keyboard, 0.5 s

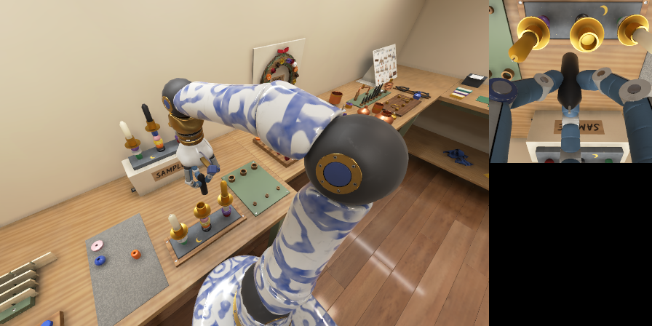R -127 420 372, 0 100 2, -99 0 -13, 15, tips 0 -16 146, 13 7 145, -13 7 146. Base. Camera 682, 0 69 72, 100 0 0

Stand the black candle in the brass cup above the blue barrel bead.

> a11 r2 s19 e1 x15
